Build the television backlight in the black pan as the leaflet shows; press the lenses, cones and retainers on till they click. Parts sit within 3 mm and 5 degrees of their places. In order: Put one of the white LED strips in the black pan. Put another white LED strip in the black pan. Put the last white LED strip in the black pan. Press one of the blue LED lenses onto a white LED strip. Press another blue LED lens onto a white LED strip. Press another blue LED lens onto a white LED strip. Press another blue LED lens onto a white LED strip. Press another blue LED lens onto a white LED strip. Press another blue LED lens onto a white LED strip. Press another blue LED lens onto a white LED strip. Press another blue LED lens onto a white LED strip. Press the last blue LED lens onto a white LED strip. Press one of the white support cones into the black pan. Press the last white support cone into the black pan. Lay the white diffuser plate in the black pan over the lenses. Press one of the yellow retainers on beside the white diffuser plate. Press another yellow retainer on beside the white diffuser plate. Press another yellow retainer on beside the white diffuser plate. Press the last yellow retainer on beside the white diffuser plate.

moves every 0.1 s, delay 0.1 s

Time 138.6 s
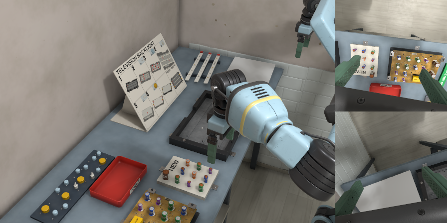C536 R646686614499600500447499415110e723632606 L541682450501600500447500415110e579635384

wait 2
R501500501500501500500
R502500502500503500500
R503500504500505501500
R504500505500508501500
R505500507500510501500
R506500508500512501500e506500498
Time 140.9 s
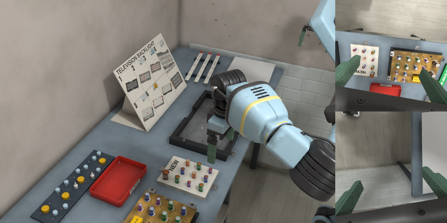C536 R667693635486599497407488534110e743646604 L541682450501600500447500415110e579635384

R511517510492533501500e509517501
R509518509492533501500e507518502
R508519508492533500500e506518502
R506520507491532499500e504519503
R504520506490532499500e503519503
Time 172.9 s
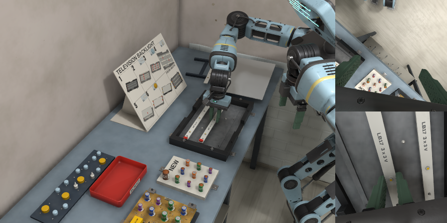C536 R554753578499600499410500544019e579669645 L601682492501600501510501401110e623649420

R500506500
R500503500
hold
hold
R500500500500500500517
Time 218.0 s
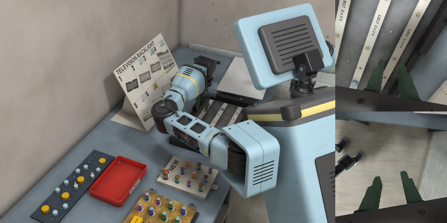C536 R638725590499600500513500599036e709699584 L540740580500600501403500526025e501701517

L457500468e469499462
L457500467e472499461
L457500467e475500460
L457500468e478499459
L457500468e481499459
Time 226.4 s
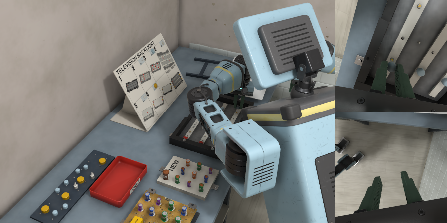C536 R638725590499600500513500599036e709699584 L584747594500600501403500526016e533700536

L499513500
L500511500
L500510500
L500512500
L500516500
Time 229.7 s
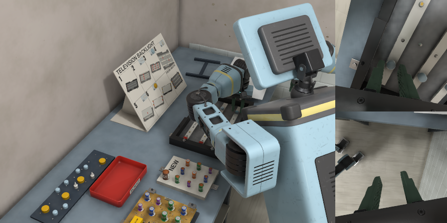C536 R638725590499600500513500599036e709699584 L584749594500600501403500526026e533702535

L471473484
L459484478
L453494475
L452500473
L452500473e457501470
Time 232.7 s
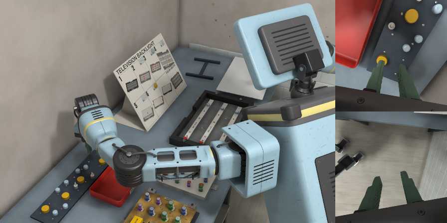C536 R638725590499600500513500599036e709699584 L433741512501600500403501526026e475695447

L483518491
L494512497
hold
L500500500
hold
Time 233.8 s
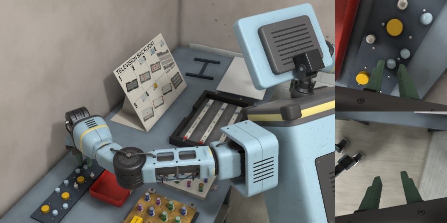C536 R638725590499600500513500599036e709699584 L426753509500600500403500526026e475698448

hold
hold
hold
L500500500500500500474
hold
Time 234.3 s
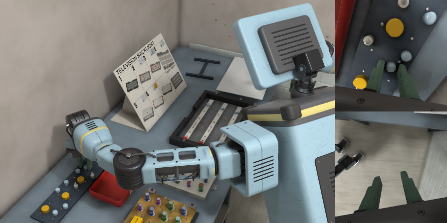C536 R638725590499600500513500599036e709699584 L426755509500600500403500526026e475698448

hold
hold
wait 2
L500494500
L500483500
L506473504
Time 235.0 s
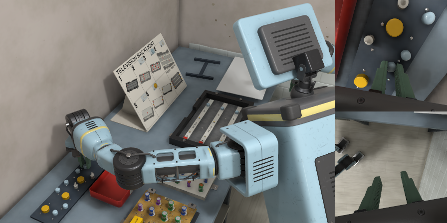C536 R638725590499600500513500599036e709699584 L426753509500600500403500526016e475698448

L516466511
L527471519
L537484525
L543496529500500499500e499497506
L545500531
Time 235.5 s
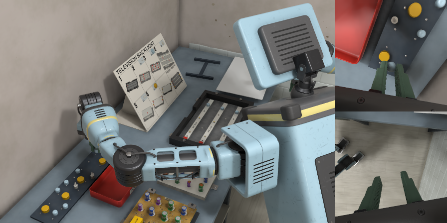C536 R638725590499600500513500599036e709699584 L440740517499600500403499526016e475696448

L545500531
L544501530
L544501531
L544500530500500499500
L545500530
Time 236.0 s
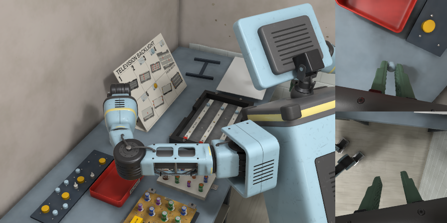C536 R638725590499600500513500599036e709699584 L464740534499600500403499526016e475696456

L545500530e502501528
L544500531e503499529
L544500531
L545500530
L545500530
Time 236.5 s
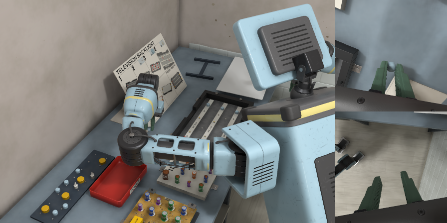C536 R638725590499600500513500599036e709700584 L488740550499600500403499526016e476697472

L545500530
L544500530500500499500
L544500530e517498539
L544501530
L544500530
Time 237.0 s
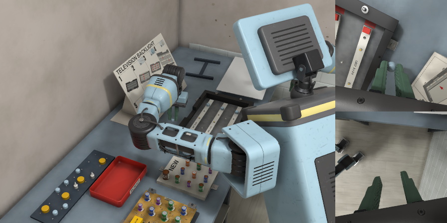C536 R638725590499600500513500599036e709699584 L513740566500600500403500526016e483699492

L545501530
L544501530
L542503529
L534508523
L522514515e516503516
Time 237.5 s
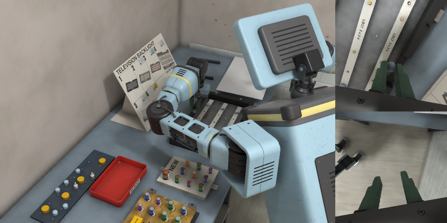C536 R638725590499600500513500599036e709699584 L536741582500600500403500526016e497699513

L511514507
L504507503
hold
hold
hold
L499509500
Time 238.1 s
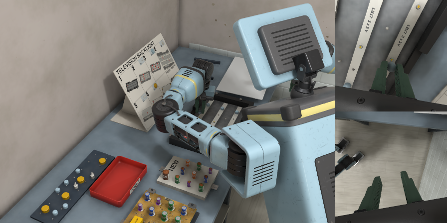C536 R638725590499600500513500599036e709699584 L540746585500600500403500526016e502701517

L499517500
L499519500
L499514500
L500511500
L500510500
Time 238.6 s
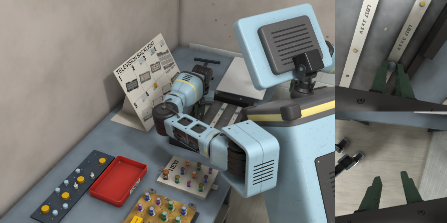C536 R638725590499600500513500599036e709699584 L540753585500600500403500526016e502704517

L500513500
L500516500
L499516500
L499516500499500500500
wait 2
L499512500
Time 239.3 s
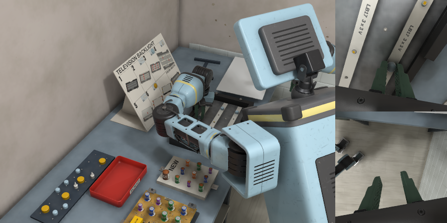C536 R638725590499600500513500599036e709699584 L540753585500600501403500526016e502705517

L499507499
L499503499
L499499499
L499498499
hold
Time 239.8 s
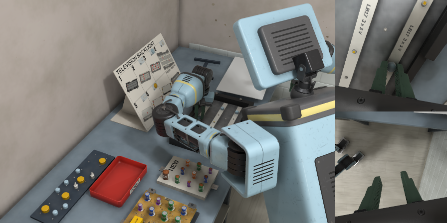C536 R638725591499600500513500599036e709700584 L540753585500600501403500526016e502705517

hold
hold
L500498499
hold
hold
L499498499
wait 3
L499500499
L499501499
hold
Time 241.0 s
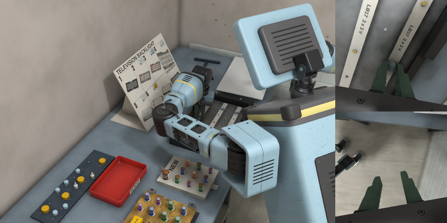C536 R638725590499600500513500599036e709699584 L540753585501600501403500526016e502705516

hold
L500500499
hold
L500500499499500500510
hold
hold
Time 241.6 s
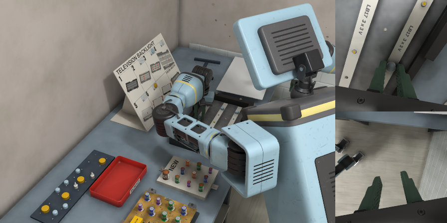C536 R638725590499600500513500599036e709699584 L540753585500600500403500526025e502705517

hold
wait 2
L500498500
L499488500
L497476499e497485499
L486471490
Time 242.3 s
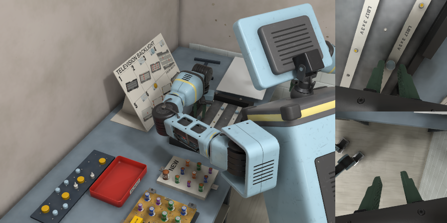C536 R638725590499600500513500599036e709699584 L540749585500600500403500526026e502704517

L472473480
L461484473500500500500
L455494470
L454500468
L454500468e474498458
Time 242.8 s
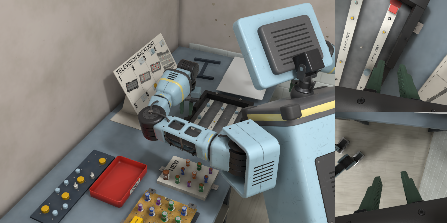C536 R638725590499600500513500599036e709699584 L522740572500600500403500526026e490699505

L454500468e478497460
L453500468e481498459
L453501468e484498460
L454500469e487497461
L454500469
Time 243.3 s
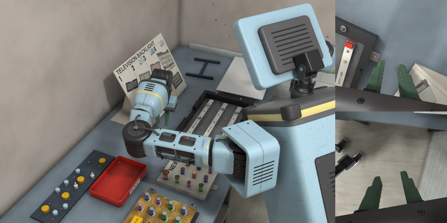C536 R638725590499600500513500599036e709699584 L496741555500600500403500526026e479698482

L454500468
L453500468
L454500469
L454500468
L454500468
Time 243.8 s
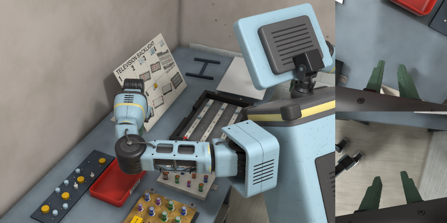C536 R638725590499600500513500599036e709699584 L471740538501600500403501526026e475697463

L453500468
L454500468e500493479
L454500468500500501500
L454499468
L454500468
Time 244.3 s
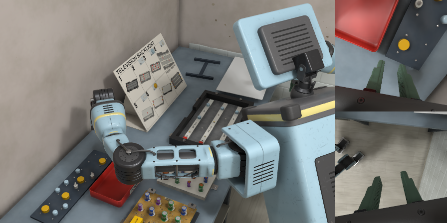C536 R638725590499600500513500599036e709699584 L446740521500600500403500526026e475695450

L454501469
L455503469
L458507471
L471514480
L484518490
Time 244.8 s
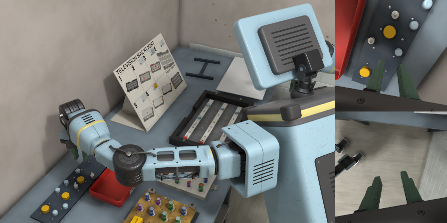C536 R638725590499600500513500599036e709699584 L422743505501600500403501526026e475695448

L494513496
hold
hold
hold
L500508501
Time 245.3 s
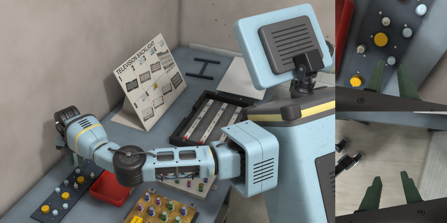C536 R638725590499600500513500599036e709699584 L420747503500600500403500526026e475696449

L500517502500500501500
L500519501
L500516501
L500509500
hold
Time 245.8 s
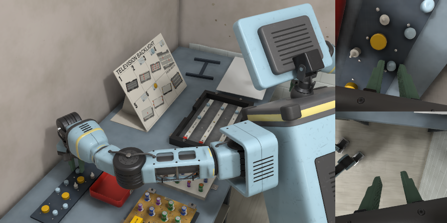C536 R638725590499600500513500599036e709699584 L420755504500600500403500526026e475698449

hold
hold
L500500500500500500474
hold
hold
hold
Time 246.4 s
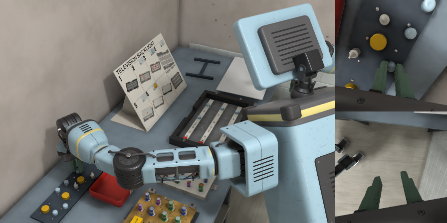C536 R638725590499600500513500599036e709699584 L420755504500600500403500526015e475699449

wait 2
L500494500
L500482500
L507472504
L519466511e500487494
L532472518e501490492
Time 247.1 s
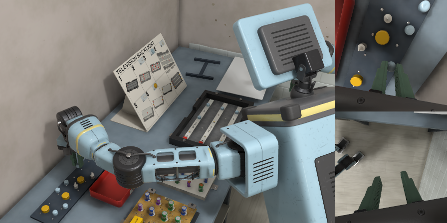C536 R638725590499600500513500599036e709699584 L422746505499600500403499526015e475697448

L542485523500500499500
L547497526
L549501528
L549501528
L549500528
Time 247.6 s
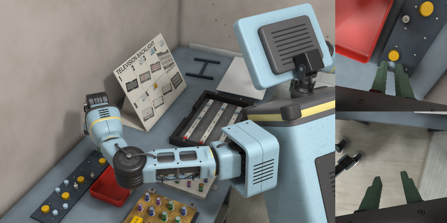C536 R638725590499600500513500599036e709699584 L446740518499600500403499526015e475695446

L549500527
L549500527500500499500e499501515
L549501527e499500520
L549500528e499500524
L549500528e500502527
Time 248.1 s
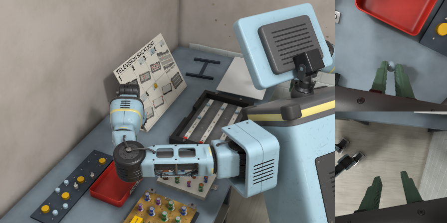C536 R638725590499600500513500599036e709699584 L472740532499600500403499526015e475696453

L549500527e502506531
L549500527500500499500e504506534
L549501527e505503535
L548500527
L548500527
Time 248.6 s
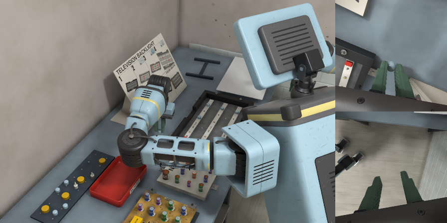C536 R638725590499600500513500599036e709699584 L499740546500600500403500526015e476698471

L549500527
L549500527
L548500526e518500541
L549500527e521498541
L549500527e525499542
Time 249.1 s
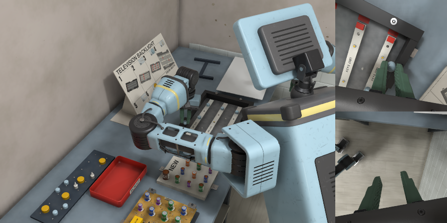C536 R638725590499600500513500599036e709699584 L525740561500600500403500526015e484699493

L549501527e528499541
L548501526
L547502525
L539508521
L525515514
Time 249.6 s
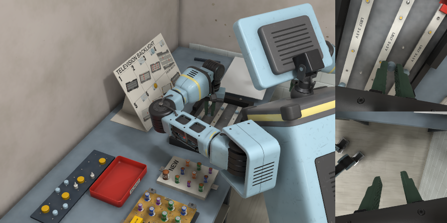C536 R638725590499600500513500599036e709699584 L551741575500600500403500526015e499699515

L512515507
hold
hold
hold
L499509500
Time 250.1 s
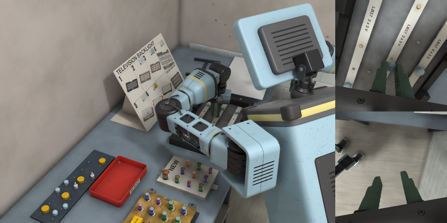C536 R638725590499600500513500599036e709699584 L556746577500600501403500526015e505702520

L498517500
L498518500
L499514500
L500511499
L500509500
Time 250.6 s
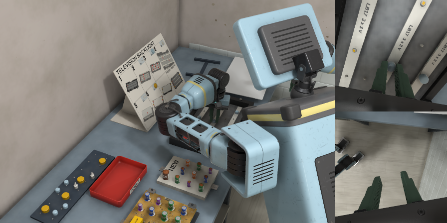C536 R638725590499600500513500599036e709699584 L556753577500600501403500526015e504705519

L500513500
L500517500
hold
hold
hold
L500511500
